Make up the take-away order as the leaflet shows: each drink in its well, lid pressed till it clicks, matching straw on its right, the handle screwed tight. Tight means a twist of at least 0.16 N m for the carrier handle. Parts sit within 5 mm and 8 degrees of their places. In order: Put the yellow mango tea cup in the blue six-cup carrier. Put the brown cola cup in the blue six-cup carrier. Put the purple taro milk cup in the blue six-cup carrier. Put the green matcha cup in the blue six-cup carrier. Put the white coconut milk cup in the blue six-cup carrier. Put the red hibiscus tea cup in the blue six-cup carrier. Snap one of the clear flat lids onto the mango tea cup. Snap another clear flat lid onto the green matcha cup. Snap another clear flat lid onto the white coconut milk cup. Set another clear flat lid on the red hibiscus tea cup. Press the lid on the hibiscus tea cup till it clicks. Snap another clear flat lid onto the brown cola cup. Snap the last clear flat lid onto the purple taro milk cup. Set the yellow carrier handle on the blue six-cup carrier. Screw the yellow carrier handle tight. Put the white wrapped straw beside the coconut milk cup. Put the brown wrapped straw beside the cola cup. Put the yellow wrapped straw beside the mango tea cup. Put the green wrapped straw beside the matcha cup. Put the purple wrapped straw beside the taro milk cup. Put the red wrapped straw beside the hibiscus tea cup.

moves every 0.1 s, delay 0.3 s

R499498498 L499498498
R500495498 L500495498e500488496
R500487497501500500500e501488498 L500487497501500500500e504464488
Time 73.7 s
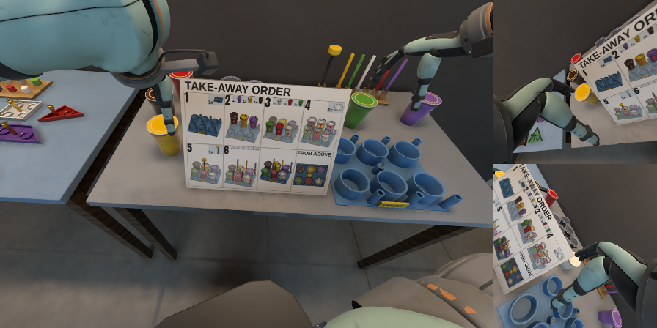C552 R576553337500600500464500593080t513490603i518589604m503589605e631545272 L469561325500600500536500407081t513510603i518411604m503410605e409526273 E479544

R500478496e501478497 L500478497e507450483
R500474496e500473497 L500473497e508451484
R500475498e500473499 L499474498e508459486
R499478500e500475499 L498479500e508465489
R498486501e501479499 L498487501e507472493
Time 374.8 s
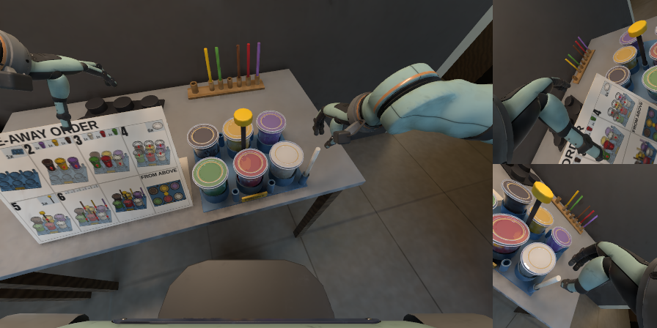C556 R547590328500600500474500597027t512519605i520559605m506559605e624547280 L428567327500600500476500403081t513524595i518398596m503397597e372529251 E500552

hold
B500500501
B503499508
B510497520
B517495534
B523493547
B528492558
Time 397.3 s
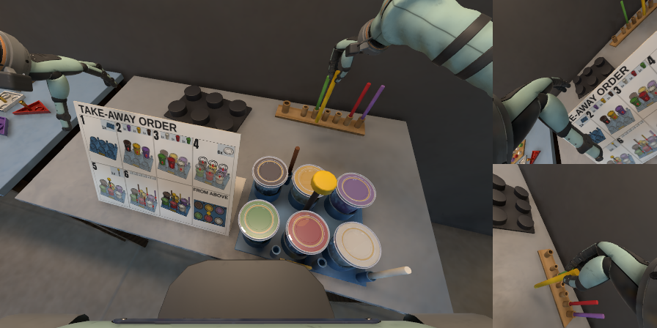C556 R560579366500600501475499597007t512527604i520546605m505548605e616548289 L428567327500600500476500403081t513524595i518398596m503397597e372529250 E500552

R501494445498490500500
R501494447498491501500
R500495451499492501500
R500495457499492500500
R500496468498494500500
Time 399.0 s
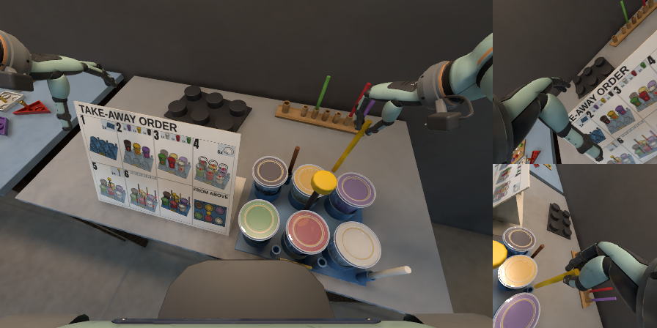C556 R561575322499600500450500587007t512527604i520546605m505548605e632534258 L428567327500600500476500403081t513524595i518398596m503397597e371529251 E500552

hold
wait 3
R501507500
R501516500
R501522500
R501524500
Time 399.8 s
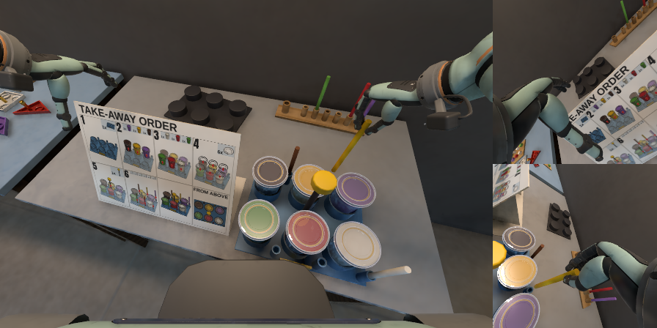C556 R561577322499600500450500587007t512527604i520546605m505548605e632535258 L428567327500600500476500403081t513524595i518398596m503397597e372529251 E500552

R501522500
R501517499
R500511499
R500508499
R500508499
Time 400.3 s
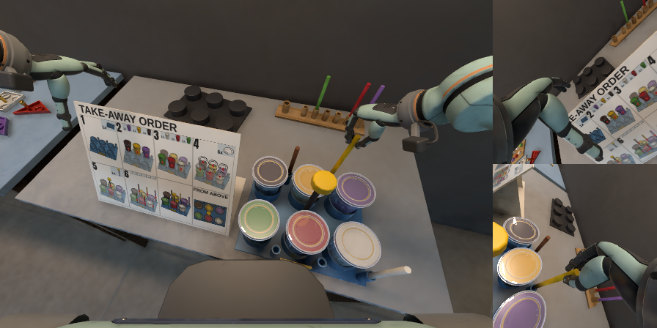C556 R561588323499600499450500587007t512527604i520546605m505548605e633539259 L428567327500600500476500403081t513524595i518398596m503397597e371529251 E500552

R500507498
R500504499
hold
hold
hold
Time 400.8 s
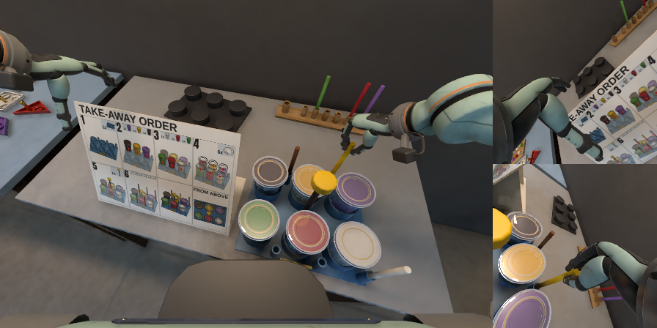C556 R561593322499600499450500587007t512527604i520546605m505548605e633542259 L428567327500600500476500403081t513524595i518398596m503397597e371529251 E500552

R500506498
R500515498
R500521497
R499522497
R499517497
R500510498
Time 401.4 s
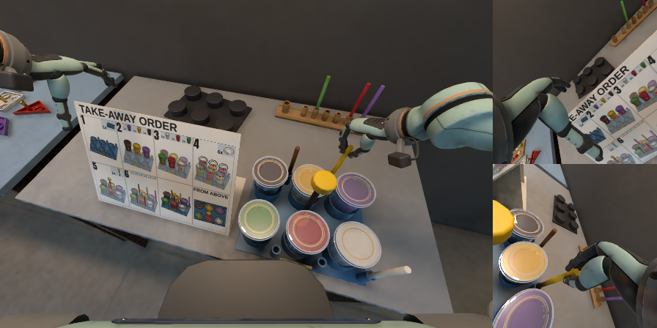C556 R561598322499600500450500587007t512527604i520546605m505548605e633545260 L428567327500600500476500403081t513524595i518398596m503397597e372529251 E500552

hold
hold
hold
R500499499
Rt500501500m500499500
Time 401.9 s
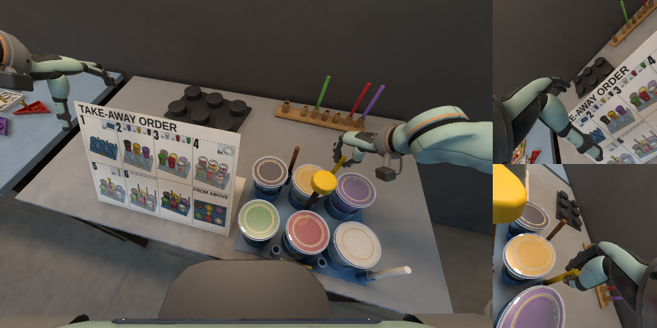C556 R561605322499600500450500587007t512527604i520546605m505548605e633549260 L428567327500600500476500403081t513524595i518398596m503397597e371529251 E500552

Rt500499500i500501500m500501500
Rt500498500i500502500m500502500
Rt500497500i500503500m500503500
Rt500496500i500504500m500504500
Rt500495500i500509500m500507500
Rt500498500
Ri500506500
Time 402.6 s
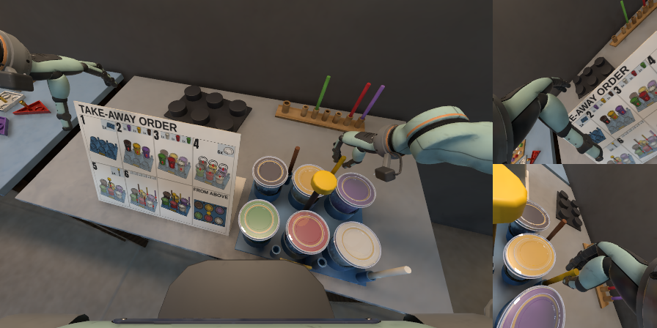C556 R561605322499600500450500587012t512524604i520548605m505551605e633549260 L428567327500600500476500403081t513524595i518398596m503397597e371529251 E500552

Ri500503500
R500496499
R500490499
R500484499
R500480499
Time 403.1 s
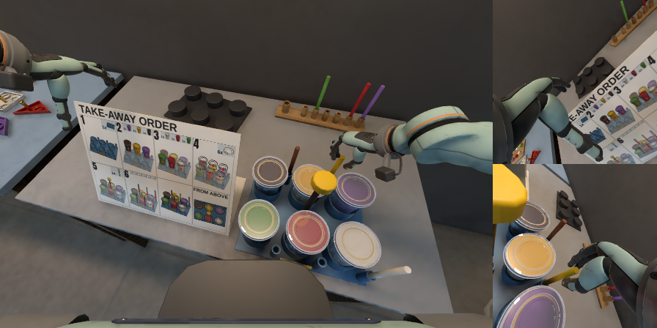C556 R561605322499600500450500587021t512522604i520556605m505556605e633549260 L428567327500600500476500403081t513524595i518398596m503397597e371529251 E500552

R500483499
R500491499
hold
hold
R502497511500502499500t500497500i500503500m500503500
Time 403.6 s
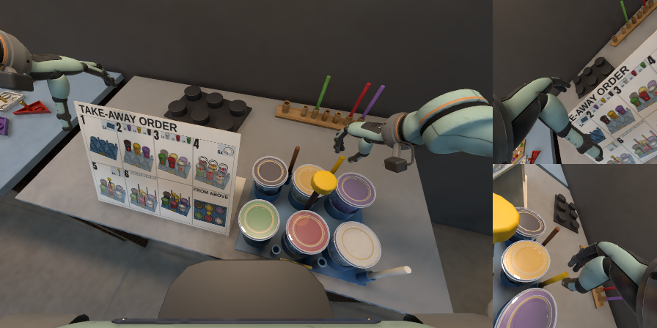C556 R561597322499600500450500587021t512522604i520557605m505556605e633544259 L428567327500600500476500403081t513524595i518398596m503397597e372529251 E500552

R503494524501504499500
R503493535501506500500
R504492542500508500500
R505491545500509500500
R505490547501509500500
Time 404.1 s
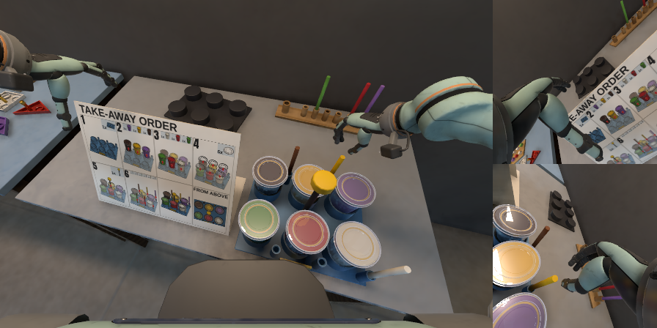C556 R562596332500600500455500589026t512520604i520559605m505559605e631548266 L428567327500600500476500403081t513524595i518398596m503397597e371529251 E500552

R505491547502509500500
R505491547502510500500
R505490548501510500500
R505490548501509499500
R505491548501509499500
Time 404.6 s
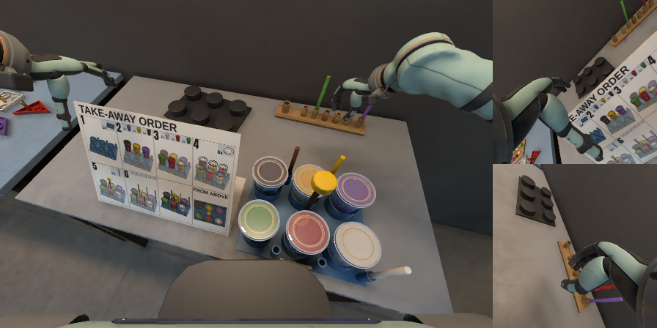C556 R565592355500600499469501595027t512519604i520560605m505559605e625552278 L428567327500600500476500403081t513524595i518398596m503397597e372529250 E500552

R506491548502509500500
R506490547502509500500
R505490546502510499500
R505491542502509499500
R504493536502507499500
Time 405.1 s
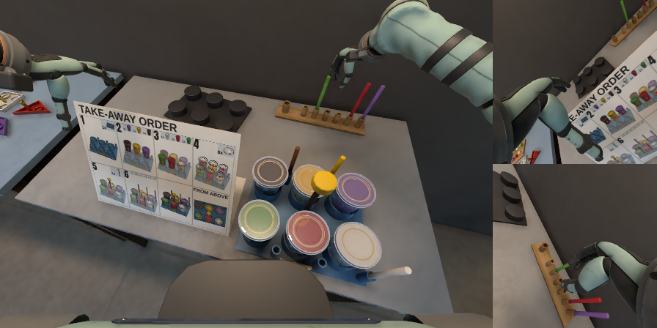C556 R568587384499600499487501599027t512519604i520560605m505559605e607553297 L428567327500600500476500403081t513524595i518398596m503397597e372529250 E500552

R503494526502505499500
R503495517501504499500
R502497508
R501498501
hold
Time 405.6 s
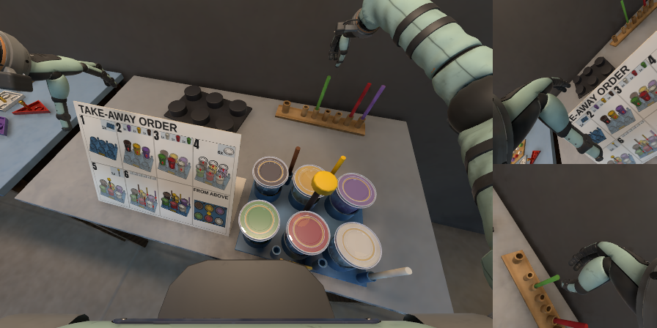C556 R570585402500600499499501600027t512519604i520560605m505559605e588550307 L428567327500600500476500403081t513524595i518398596m503397597e372529250 E500552

hold
hold
hold
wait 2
R501507498
R502517498
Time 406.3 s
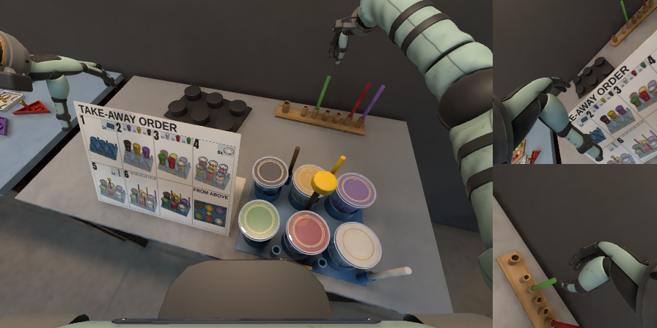C556 R570585403500600500499500600027t512519604i520560605m505559605e587550308 L428567327500600500476500403081t513524595i518398596m503397597e372529250 E500552

R502524498
R501527498
R500527498
R500522498
R501516498
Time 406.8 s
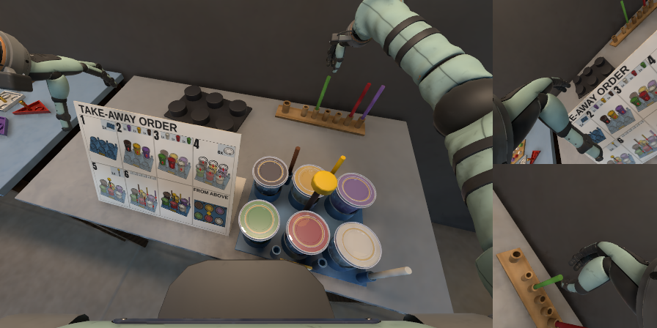C556 R570595402500600500499500600027t512519604i520560605m505559605e587555307 L428567327500600500476500403081t513524595i518398596m503397597e372529250 E500552

R501510498
R500504498
R500500499
hold
hold
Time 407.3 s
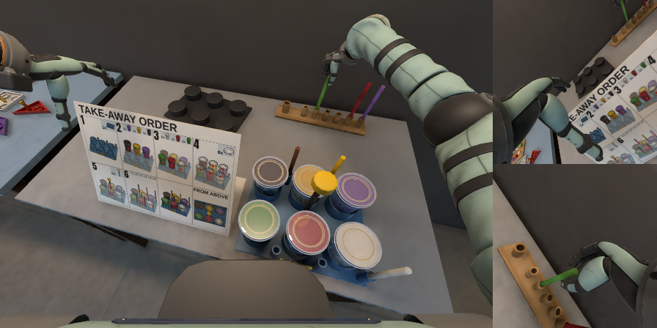C556 R570603402500600500499500600027t512519604i520560605m505559605e587559307 L428567327500600500476500403081t513524595i518398596m503397597e372529250 E500552

Rt501503500i500498500m500498500
Rt501505500i500495500m500495500
hold
Rt500504500i500495500m500495500
Rt500504500i500495500m500495500
Ri500495500m500495500
Rt500504500i500495500m500495500
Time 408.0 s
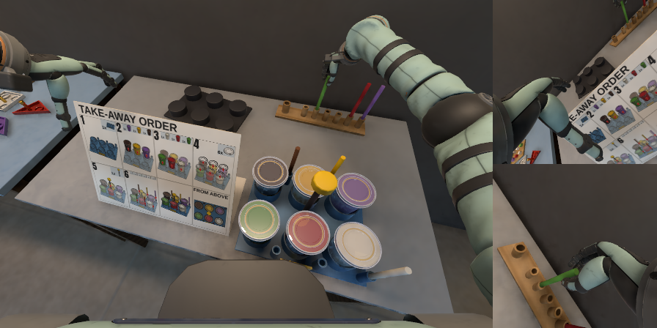C556 R570603403500600500499500600020t513523604i520556605m505556605e587559307 L428567327500600500476500403081t513524595i518398596m503397597e372529250 E500552

Rt500504500i500495500m500495500
Rt500504500i500495500m500495500
Rt500499500i500495500m500499500
Rt500501499i500499499m500499499
hold
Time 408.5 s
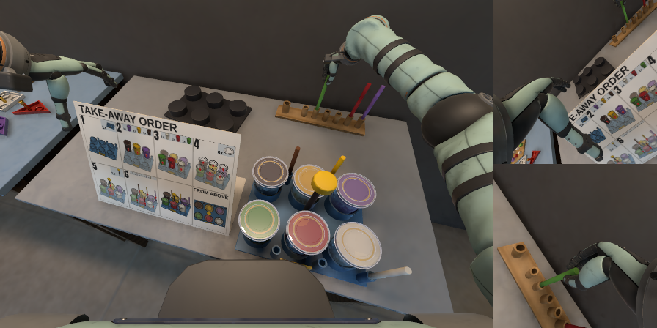C556 R570603403500600500499500600007t513528605i520548606m505548605e587559307 L428567327500600500476500403081t513524595i518398596m503397597e372529250 E500552

Ri500501500
Rt500502500
hold
R500496498
R501485498
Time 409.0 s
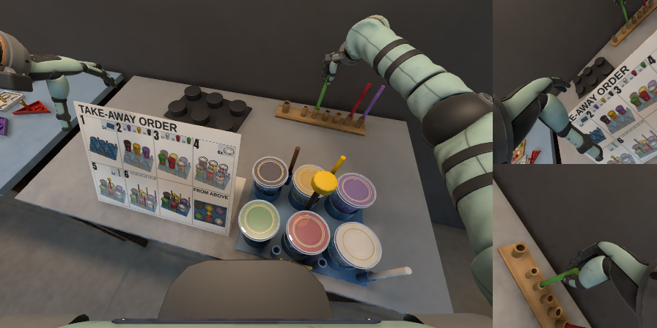C556 R570603403500600500499500600007t513528604i520547605m505548605e587559307 L428567327500600500476500403081t513524595i518398596m503397597e372529250 E500552

R501471498501500501500e503485501
R500458498m500499500
R501450498
R500446497
R500445497
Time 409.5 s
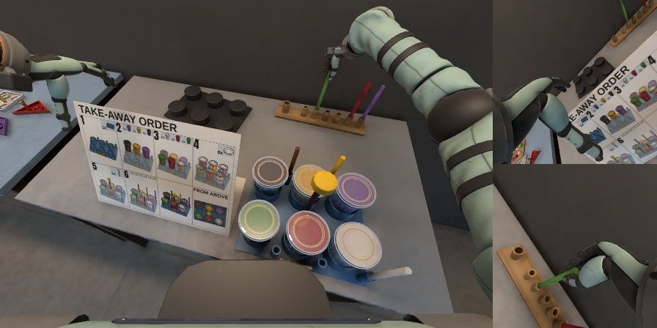C556 R570595402500600500500500600007t513528605i520547606m505548605e588554307 L428567327500600500476500403081t513524595i518398596m503397597e372529250 E500552

R500444498
R500445498
R501450498
R501456498
R500466498
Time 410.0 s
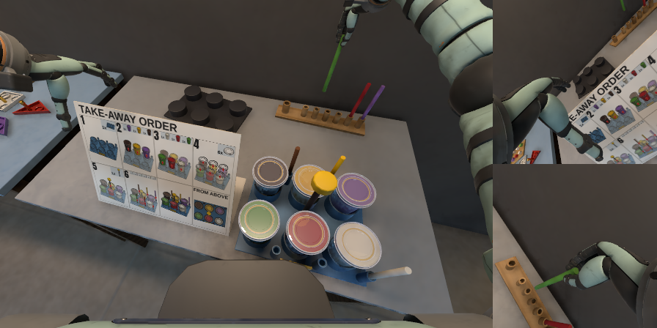C556 R570569402499600500499500600007t513528605i520547606m505548605e585542308 L428567327500600500476500403081t513524595i518398596m503397597e372529250 E500552

R500477497
R501488497e476485499
hold
hold
hold
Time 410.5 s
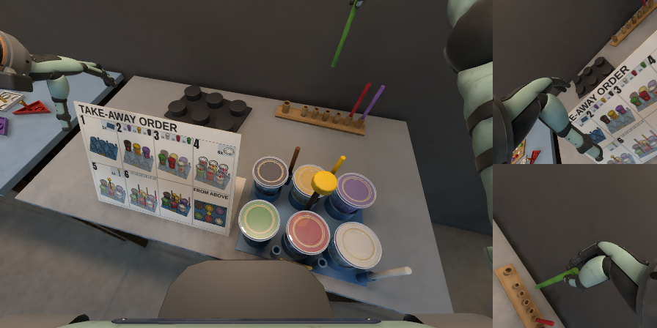C556 R570548402499600500499500600007t513528605i520547606m505548605e571526309 L428567327500600500476500403081t513524595i518398596m503397597e372529250 E500552

hold
hold
B499496500
B497484500
B494469500
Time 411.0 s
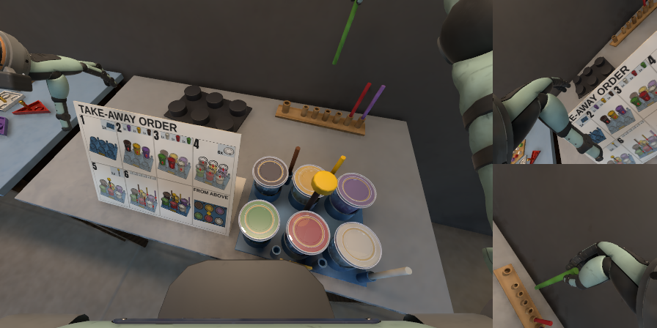C556 R570547402500600500499500600007t513528605i520547606m505548605e568524309 L428567327500600500476500403081t513524595i518398596m503397597e372529250 E500552

B492458500
B492454500
B493459500
B495472500
hold
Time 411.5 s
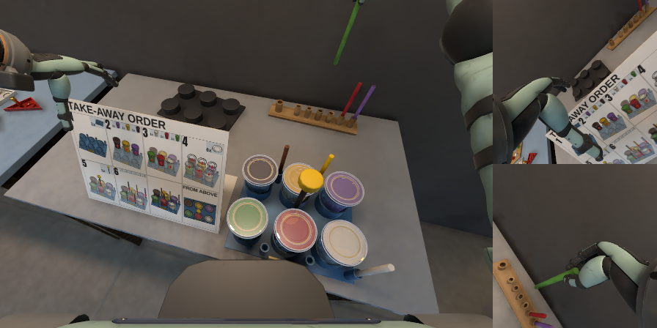C556 R572547402500600500500500600007t513528605i520547606m505548605e573524308 L430567326501600500476500403081t513524595i518398596m503397597e376529250 E500552

hold
hold
hold
R509500496
hold
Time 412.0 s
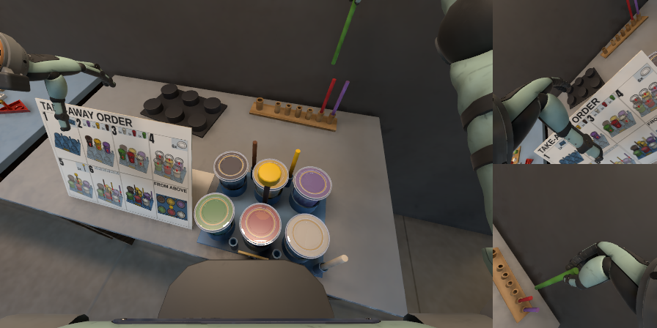C556 R569547403500600500499500600007t513528605i520547606m505548605e567524309 L427567327501600500476500403081t513524595i518398596m503397597e371529249 E500552

hold
hold
hold
hold
R493498492500497500500
